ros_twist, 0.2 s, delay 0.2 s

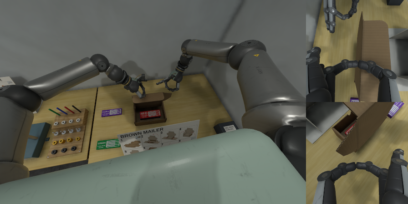R 563 -226 947, -29 46 -84, 74 66 11, 0, tips 0 -11 128, 23 92 138, 0 4 130, -23 91 138. L 534 -47 1001, -1 -58 -82, -100 7 -4, 0, tips 0 10 128, 23 -90 138, 0 -4 129, -23 -91 138. Base. Head -12 58. Camera 123 -15 1540, 52 -11 -85, -21 -98 0

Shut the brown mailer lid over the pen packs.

right_twist: {linear: {x: -0.056, y: -0.004, z: 0.002}, angular: {x: 0.25, y: 0.10, z: -0.58}}
right_gripper: {position: 0.000}
right_thumb: {thumb_x: 0.000, thumb_y: 0.000, thumb_z: 0.000}
right_index: {index_x: 0.000, index_y: 0.000, index_z: 0.000}
right_middle: {middle_x: 0.000, middle_y: 0.000, middle_z: 0.000}
right_ring: {ring_x: 0.000, ring_y: 0.000, ring_z: 0.000}
left_twist: {linear: {x: 0.001, y: 0.002, z: -0.001}, angular: {x: 0.00, y: 0.00, z: 0.00}}
left_gripper: {position: 0.000}
left_thumb: {thumb_x: 0.000, thumb_y: 0.000, thumb_z: 0.000}
left_index: {index_x: 0.000, index_y: 0.006, index_z: -0.003}
left_middle: {middle_x: 0.000, middle_y: 0.000, middle_z: 0.000}
left_ring: {ring_x: 0.000, ring_y: -0.012, ring_z: -0.012}
cmd_vel: {linear: {x: 0.000, y: 0.000}, angular: {z: 0.00}}
head: {pan: 0.00, tilt: 0.00}
